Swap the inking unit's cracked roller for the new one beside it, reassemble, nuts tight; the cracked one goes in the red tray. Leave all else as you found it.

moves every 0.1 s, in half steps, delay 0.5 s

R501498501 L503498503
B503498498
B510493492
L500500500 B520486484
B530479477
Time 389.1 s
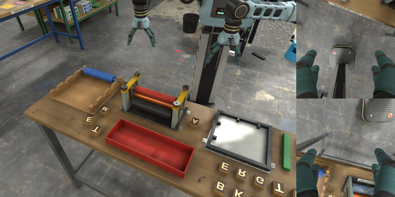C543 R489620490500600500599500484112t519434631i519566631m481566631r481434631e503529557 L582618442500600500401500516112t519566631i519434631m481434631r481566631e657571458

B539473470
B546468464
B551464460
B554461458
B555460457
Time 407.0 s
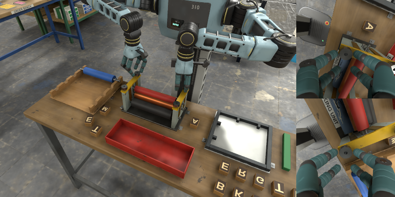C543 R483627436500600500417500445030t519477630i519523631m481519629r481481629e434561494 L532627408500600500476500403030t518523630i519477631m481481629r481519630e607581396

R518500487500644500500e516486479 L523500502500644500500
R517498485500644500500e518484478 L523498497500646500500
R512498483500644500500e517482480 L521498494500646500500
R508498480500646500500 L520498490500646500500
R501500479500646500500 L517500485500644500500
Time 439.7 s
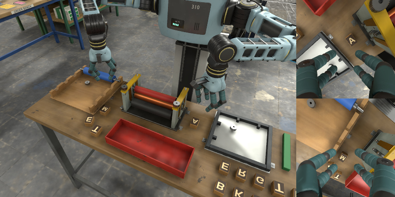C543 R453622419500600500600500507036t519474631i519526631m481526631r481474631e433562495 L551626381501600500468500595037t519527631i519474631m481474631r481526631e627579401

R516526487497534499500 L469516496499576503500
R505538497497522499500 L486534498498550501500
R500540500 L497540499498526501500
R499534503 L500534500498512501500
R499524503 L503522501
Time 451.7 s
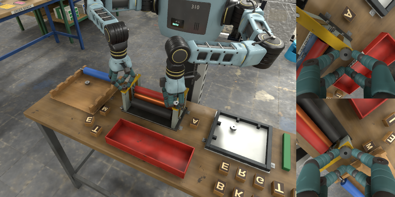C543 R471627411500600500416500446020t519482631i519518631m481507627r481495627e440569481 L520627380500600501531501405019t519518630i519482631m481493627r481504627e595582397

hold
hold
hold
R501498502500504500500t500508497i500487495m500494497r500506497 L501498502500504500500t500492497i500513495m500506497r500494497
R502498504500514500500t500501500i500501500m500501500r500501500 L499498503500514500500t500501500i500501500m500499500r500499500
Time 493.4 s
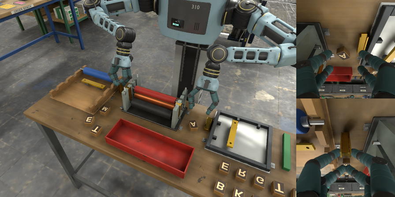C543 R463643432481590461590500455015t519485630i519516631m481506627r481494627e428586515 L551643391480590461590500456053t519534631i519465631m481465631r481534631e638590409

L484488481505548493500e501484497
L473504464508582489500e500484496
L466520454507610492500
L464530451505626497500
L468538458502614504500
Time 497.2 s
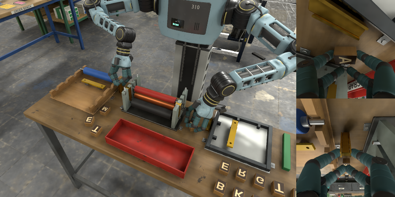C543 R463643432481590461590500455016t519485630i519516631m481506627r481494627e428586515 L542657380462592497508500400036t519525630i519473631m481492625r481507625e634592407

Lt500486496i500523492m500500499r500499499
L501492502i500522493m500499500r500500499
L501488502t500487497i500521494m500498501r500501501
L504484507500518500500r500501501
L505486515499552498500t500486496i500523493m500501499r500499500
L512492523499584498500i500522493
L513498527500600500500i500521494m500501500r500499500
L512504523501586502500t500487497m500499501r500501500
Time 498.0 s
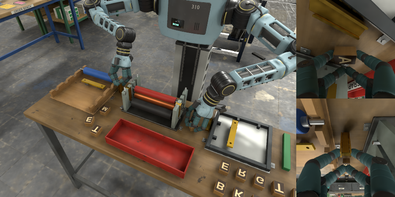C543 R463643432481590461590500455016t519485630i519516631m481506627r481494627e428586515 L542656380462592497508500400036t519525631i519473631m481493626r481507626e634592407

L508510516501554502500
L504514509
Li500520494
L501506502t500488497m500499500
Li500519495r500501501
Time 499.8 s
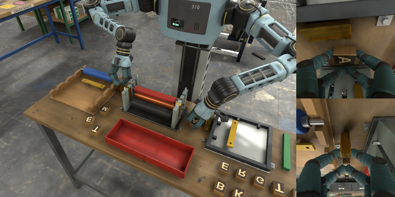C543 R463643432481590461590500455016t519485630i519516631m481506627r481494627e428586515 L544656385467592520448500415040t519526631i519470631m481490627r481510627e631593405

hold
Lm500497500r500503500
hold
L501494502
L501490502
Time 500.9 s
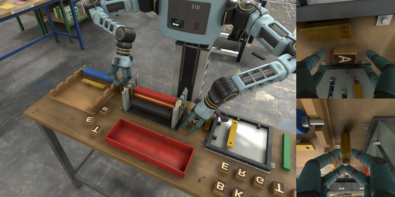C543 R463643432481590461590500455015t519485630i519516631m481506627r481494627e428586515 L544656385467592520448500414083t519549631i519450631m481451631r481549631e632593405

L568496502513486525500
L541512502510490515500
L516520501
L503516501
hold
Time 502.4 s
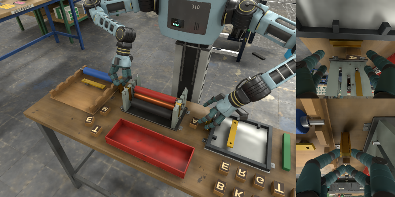C543 R463643432481590461590500455015t519485630i519516631m481506627r481494627e428586515 L557649385449583523459500409083t519549631i519450631m481451631r481549631e647587415

L501514502
L501508502
hold
hold
hold
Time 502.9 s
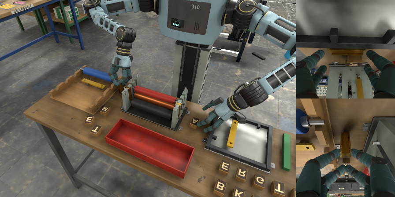C543 R463643432481590461590500455015t519485630i519516631m481506627r481494627e428586515 L557655385449582524458500409083t519549631i519450631m481451631r481549631e647589415

Lt500495500i500507500m500506500r500495500
Lt500489500i500513500m500512500r500489500
Lt500489500r500489500
Lt500498500i500505500m500504500r500496500
Lt500493499i500513499m500510499r500490499
Lt500487499i500523498m500519498r500481498
Rt500514495 Lt500483498i500527496m500523496r500477496
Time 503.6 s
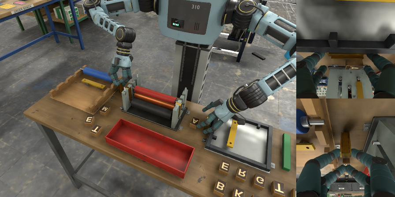C543 R463643432481590461590500455015t519485630i519516631m481506627r481494627e428586515 L558656385449582523458500409081t519548631i519451631m481451631r481548631e646590415

Lt500479497i500531494m500522495r500478495
Lt500481498i500526496m500509498r500491498
Lt500485499i500521498m500497501r500503501
Lt500488500i500517499m500489503r500511503
Lt500491500i500514499m500487503r500513503
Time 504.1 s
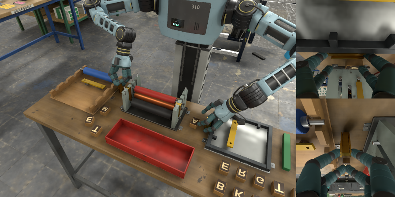C543 R463643432481590461590500455015t519485630i519516631m481506627r481494627e428586515 L558656385449582523458500409066t519542631i519459631m481467631r481533631e646590415

L499496503t500492500i500512499m500489502r500511502
L499490503t500493500i500511499m500492501r500509501
L501482502t500494499i500509499m500494500r500506500
Ri500476487m500488494r500512494 L501464502t500494500m500496500r500504500
L503450501t500491500i500515499m500502500r500497500
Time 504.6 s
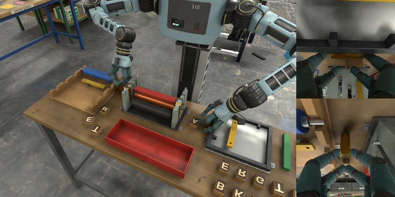C543 R463643432481590461590500455016t519484631i519515631m481506627r481494627e428586515 L558656385449582523458500409066t519541631i519459631m481480629r481520629e646590415

L507446496t500487499i500521498m500509499r500491499
L518452491t500484498i500525496m500513497r500487497
L538464478500502500500t500486498i500523497m500509498r500491498
L559470466500504500500t500489499i500519498m500501500r500499500
Ri500477488m500489494r500511494 L581480452t500491500i500515499m500494502r500506502
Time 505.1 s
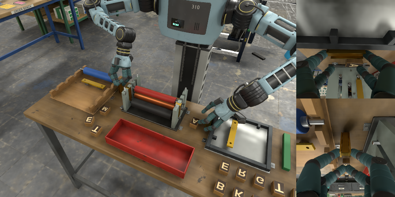C543 R463643432481590461590500455016t519484631i519515631m481506627r481494627e428586515 L557654385449582523458500409067t519541631i519458631m481468631r481532631e647589415

L598488442500506500500t500493500i500513499m500491502r500509502
L611500435500506500500t500494500i500511499m500492501r500509501
L613510435500506500500t500494500i500510500m500493501
L600518441i500509500m500495500r500505500e494500492
L583526452499504498500t500492500i500512500m500499500r500501500
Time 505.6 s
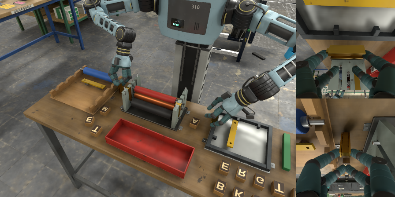C543 R463643432481590461590500455015t519484631i519515630m481506627r481494627e428586515 L563644382449583524457499410066t519540631i519458631m481478629r481522629e650585417

L561532465t500489499i500519498m500507499r500494499
L541538479t500485498i500526496m500514497r500486497
L522538491499502498500t500483498i500528496m500515497r500485497
L508536498t500486499i500523497m500506499r500494499
L501526502t500489499i500518498m500497501r500503501
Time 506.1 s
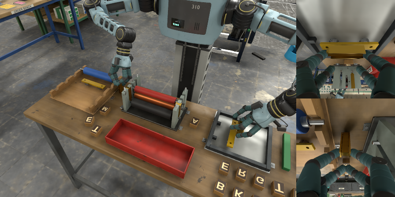C543 R463643432481590461590500455015t519484631i519515630m481506627r481494627e428586515 L585645368449582526454500411067t519541631i519458631m481468631r481532631e651584419

L499516503t500492500i500515499m500491502r500509502
Lt500493500i500513499m500490502r500510502
Lt500494500i500511499m500491501r500509501
Lt500494500i500510500m500493501r500507501
Li500509500
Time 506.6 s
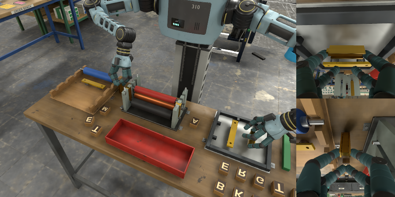C543 R463643432481590461590500455015t519484631i519515630m481506627r481494627e428586515 L593652363450582527452500412065t519540631i519458631m481481628r481520628e649586417

Lt500491500i500515499m500502500r500498500
Lt500492499i500513499m500504499r500496499
Lt500498500i500504500m500502500r500498500
Ri500478489 Lt500502500i500499500m500498500r500502500
Lt500504500i500497500m500494500r500506500
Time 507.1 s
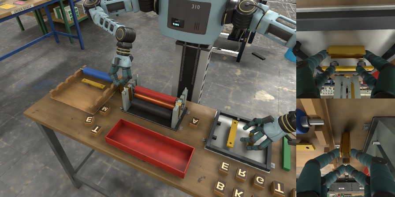C543 R463643432481590461590500455015t519484631i519515630m481506627r481494627e428586515 L593655363450583527452500412067t519541631i519458631m481469631r481531631e649587416

Lt500505500i500495500m500492500r500508500
Lt500510500i500489500m500482500r500517500
Lt500506500i500493500
Lt500503500i500498500r500511500
Lt500499500m500495500
hold
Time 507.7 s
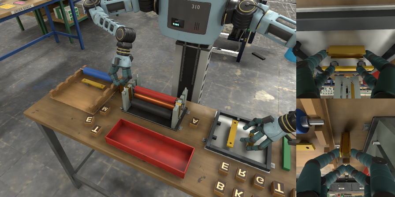C543 R463643432481590461590500455016t519484631i519515630m481506627r481494627e428586515 L593655363450583527452500412070t519543631i519456631m481468631r481532631e649587416

hold
L499494503
L499488503
L501478502
L501470502
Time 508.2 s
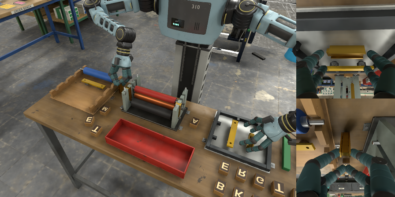C543 R463643432481590461590500455016t519484631i519515630m481506627r481494627e428586515 L593655363450583527452500412084t519550631i519450631m481451631r481549631e649587416

L501464502
L499462503
L499472503
hold
hold
hold
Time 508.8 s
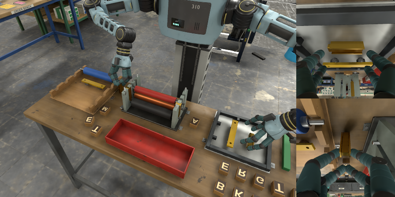C543 R463643432481590461590500455016t519484631i519515630m481506627r481494627e428586515 L593651363450583527452500412083t519550631i519450631m481451631r481549631e649586417

L499492503t500495500i500506500m500506500r500493500
L499486503t500489500i500512500m500512500r500487500
L499470503t500489500m500512500
L501460502500498500500t500489500i500511500m500512500r500488500
L499462498503492496500t500488500i500512500m500512500r500488500
L496476497504484491500t500488500i500512500m500512500r500488500
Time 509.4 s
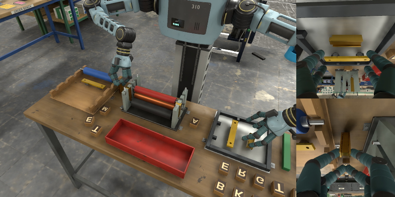C543 R463643432481590461590500455016t519484631i519515630m481506627r481494627e428586515 L593647363450583527452500412083t519549631i519450631m481451631r481549631e650585417

L492492493510470479500t500489500i500512500m500511500r500494500
L489500487515452468500t500494500i500505500m500505500r500495500
L487504482520430456500t500499500m500501500r500499500
L486508476520412447500t500495498i500508498m500507498r500491498
L487510473517400445500t500499500i500503500m500502500r500497500
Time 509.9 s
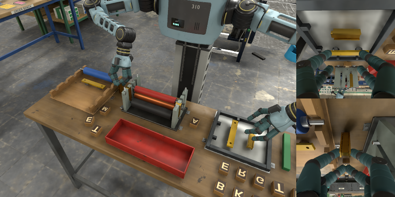C543 R463643432481590461590500455016t519484631i519515630m481506627r481494627e428586515 L593641363451583526455501411049t519532631i519466631m481467631r481532631e651583418

L490510471513394446500t500495499i500507499m500507499r500494499
L494512474508390449500t500501501i500499501m500499501r500501501e471500474
L496512475503390452500e469500473
L500512478495400460500e472498476
L500512482493416468500
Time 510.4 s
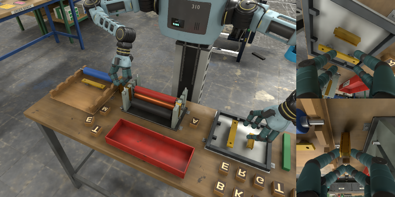C543 R463643432481590461589500455016t519484631i519515630m481506627r481494627e428586515 L591642359466592518500519402030t519523631i519477631m481477631r481523630e649583416

L502512490493440477500t500501500i500499500r500501500
L502512495495460485500
L502516499496478493500
L501520502
L501518502
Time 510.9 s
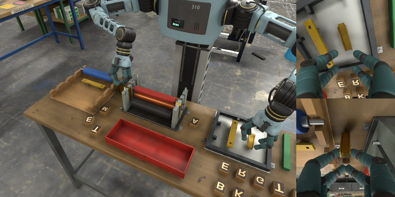C543 R463643432481590461590500455016t519484631i519515630m481506627r481494627e428586515 L591645352492600504574509433029t519523631i519477631m481477631r481523631e643583411

L499512503
hold
hold
hold
L502508504
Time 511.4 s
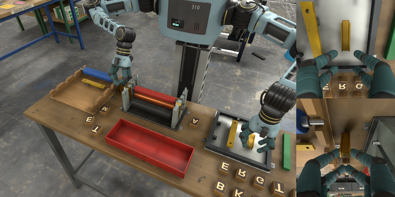C543 R463643432481590461590500455016t519484631i519515630m481506627r481494627e428586515 L591649351500600500588500453031t519524631i519476631m481477631r481523631e641584409

L502518504
L502528504
L501532502
Rt500515494i501478490 L501528502
L501522502
L499514503
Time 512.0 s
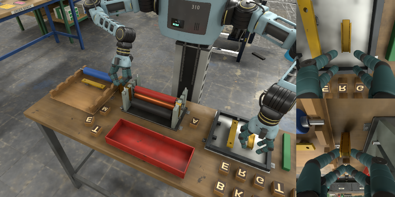C543 R463643432481590461590500455016t519484631i519515630m481506627r481494627e428586515 L591650351500600500588500453031t519524631i519476631m481477631r481523631e640585409

L499508503
hold
hold
Lt500494500i500506500m500506500r500495500
hold
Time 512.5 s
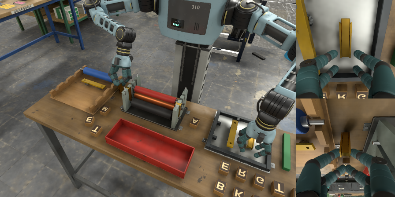C543 R463643432481590461590500455016t519484631i519515631m481506627r481494627e428586515 L591656351500600500588500453031t519524631i519476631m481477631r481523631e640586409

Lt500494500i500506500r500495500
Lt500494500i500506500m500506500r500495500
Lr500495500
Lt500497498i500506498m500505498r500496498
Lr500497498
hold
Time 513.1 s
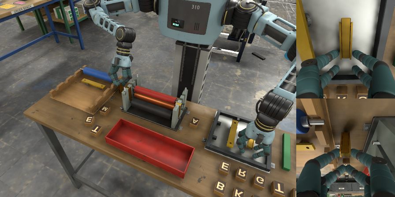C543 R463643432481590461590500455016t519484631i519515631m481506627r481494627e428586515 L591657351500600500588500453024t519520631i519480631m481480631r481521631e640587409

L501498502t500497499
hold
hold
hold
hold
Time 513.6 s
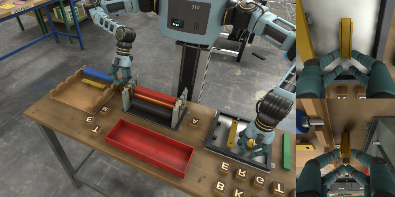C543 R463643432481590461590500455016t519484631i519515631m481506627r481494627e428586515 L591657351500600500588500453018t519517631i519483631m481487630r481514630e640587409

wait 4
L501496502
L501494502
L502484504
L501474506
L503464510
L504462513
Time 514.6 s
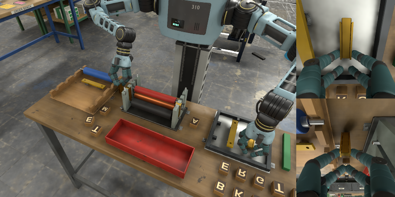C543 R463643432481590461590500455016t519484631i519515631m481506627r481494627e428586515 L591657351500600500588500453018t519517631i519483631m481488629r481513629e640587409

L508462516
L509464518
L511466521
L513468527
L515472530
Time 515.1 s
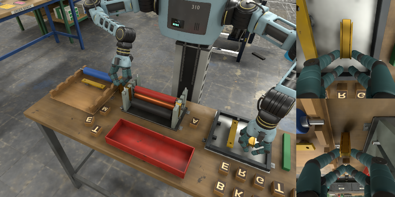C543 R463643432481590461590500455016t519484631i519515631m481506627r481494627e428586515 L591654351500600500588500452018t519517631i519483631m481488629r481513629e641586409

L516476532
L517480534
L516484537
L517488538
L516492537
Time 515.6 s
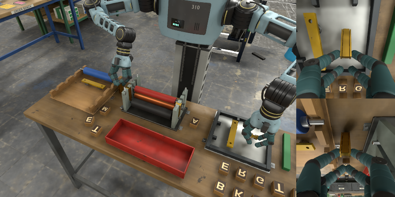C543 R463643432481590461590500455016t519484631i519515631m481506627r481494627e428586515 L593647355500600500588500453018t519517631i519483631m481488629r481513629e645583412

Ri501479491m500489495r500511495 L513494527
hold
hold
Ri501479490
Ri501479491m500490495r500510495
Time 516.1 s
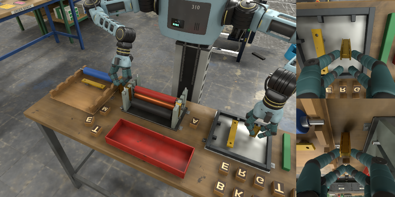C543 R463643432481590461590500455016t519484631i519515631m481506627r481494627e428586515 L597643362500600500588500453018t519517631i519483631m481488629r481513629e651581417

Rt500513495i501480492m500491496r500509496 Lt500495499i500507498m500502500r500498500
Ri501481492m500492496r500508496 L499496503t500491497i500514494m500509496r500491497
Ri501481492 L499492503t500485494i500523489m500517492r500483492
Rt500512495i501482492m500493496r500507496 L501486502t500485494i500524489m500516492r500484492
Ri501482492 L501482502497500499500t500484494i500525489m500513494r500487494
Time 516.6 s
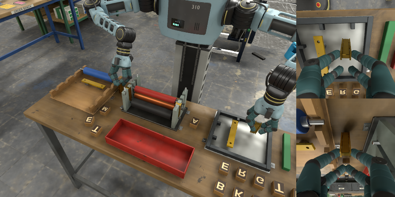C543 R463643432481590461590500455016t519484631i519516631m481506628r481494628e428586515 L599642365500600500588500453018t519517631i519483631m481488629r481513629e653580419

L500480500489498505500
Rt500513495i501480491m500492496r500508496 L498484501480496510500
Rt500514495i501479490m500490495r500510495 L500490500474496515500i500525488
Rt500515494i501478489m500489494r500511494 L500500500472496516500
Ri501478489 L500510500479496513500t500485494i500524489m500511494r500489494
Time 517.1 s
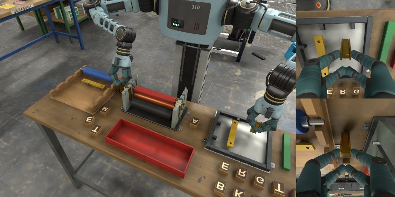C543 R463643432481590461590500455016t519484631i519516631m481506628r481494628e428586515 L599642365500600500588500453015t519516630i519484631m481495627r481507627e653580419

Ri501478490 L500518500
Rt500514494i501478490 L499518503t500486495i500523490m500510495r500490495
L499512503
hold
Rt500515494i501477489m500489494r500511494 Li500522490m500509495r500491495
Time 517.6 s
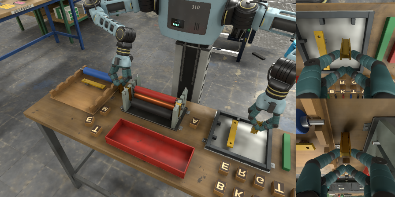C543 R463643432481590461590500455016t519484631i519516631m481506627r481494627e428586515 L598639364493599487589500454015t519516631i519484631m481495627r481506627e657578425

Lt500487495i500521491m500508496r500491496
Lt500488495i500520491m500507496r500492496
Li500519491r500493496
Rt500511496i501482493m500491496r500509496 Lt500491497i500515494m500505498r500495498
Rt500504499i500494498m500497499r500503499 Lt500497499i500505498m500502499r500498499
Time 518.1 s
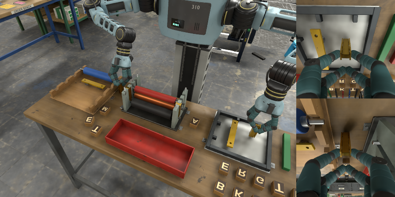C543 R463643432481590461590500455016t519484631i519516631m481506627r481494627e428586515 L598643364490598482590501455015t519516631i519484631m481495627r481507627e658577427

Rt500499500i500501500m500501500r500499500 Lt500501500i500499500m500499500r500501500
Rt500497500i500503500m500503500r500497500 Lt500503500i500497500m500497500r500503500
Rt500495500i500505500m500505500r500495500 Lt500505500i500495500m500495500r500505500
Rt500485499i500514499m500518502r500482502 Lt500517499i500484499m500479502r500519502
Rt500487500i500512500m500519503r500481503 Lt500515500i500485500m500477503r500522503
Rt500493500i500508500m500516503r500484503 Lm500480503r500519503
Rm500510501r500491501 Lt500503500i500495500m500488501
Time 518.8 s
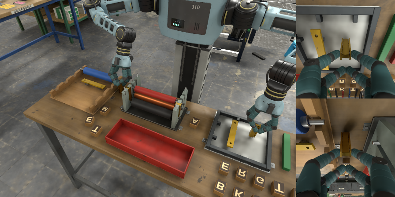C543 R463643432481590461590500455019t519483631i519518631m481507628r481493628e428586515 L598642364490598482590501455019t519517631i519482631m481494628r481508628e658577427

Rr500495501 Lm500494501
Rm500503500r500497500 Lr500503500
Lm500498500
hold
R501496502 L501494502
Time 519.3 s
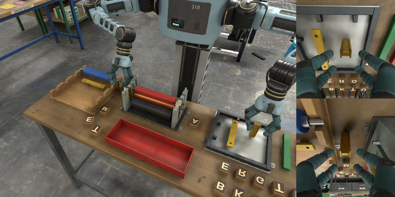C543 R463643432481590461590500455044t519469631i519530631m481526631r481474631e428586515 L598642364490598482590501455050t519533631i519467631m481471631r481529631e658577427

R501490502 L501486502
R501478502 L501470502
R499468503 L499456503500502500500
R499454503 L492448506499508498500
R501444502 L484446513500518496500
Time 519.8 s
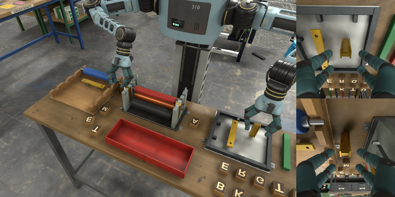C543 R463643432481590461590500455044t519470631i519530631m481529631r481470631e428586515 L598642364490598482590501455051t519533631i519466631m481467631r481533631e658577427

R507436496504494503500 L468446521500536491500
R516432492509484504500 L452444529503556487500
R535434480516466510500 L433446540503578483500
R552440470524448512500 L419444548504596480500
R574448456532426515500e524470387 L409448555505608479500e449502438
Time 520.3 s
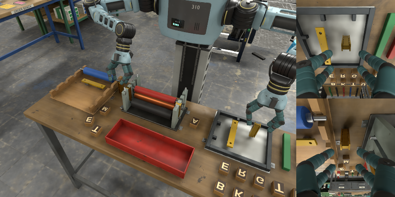C543 R463637432481590461590500455044t519470631i519530631m481529631r481470631e428584515 L598635364490598482588501453051t519533631i519466631m481466631r481533631e659577427

R591454445538408517500e540466370 L406452558506612481500
R602466440541396515500 L406458558508612485500
R605478438539390512500 L410464557509610487500
R606492440537388506500 L418472550511598490500
R602504440534390501500 L430478544510584493500
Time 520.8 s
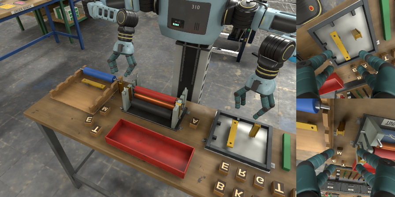C543 R469623428483593467597509476044t519470631i519530631m481529631r481470631e429580507 L586623372493599487554493416051t519533631i519466631m481466631r481533631e654577421

R592518447528402497500 L449488532506560495500
R577530457522416495500 L467496523505540497500
R556542469513440496500 L484500513502520499500
R536552482507460496500 L493500508
R518562491503480496500
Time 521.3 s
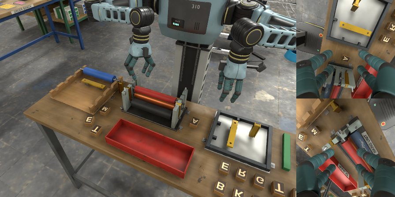C543 R491618415493599487583513554044t519470631i519530631m481529631r481470631e440574479 L567616384499600497478497403051t519533631i519466631m481466631r481533631e640577408

R506570499
R498564501
R497554504
R499534503498500501500
R499520503
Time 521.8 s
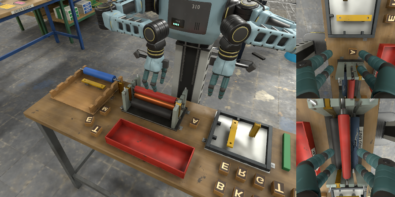C543 R505626407499600500546500589044t519470631i519530631m481529631r481470631e454577465 L561615387500600500455500411051t519533631i519466631m481466631r481533631e634578404

hold
hold
hold
hold
hold
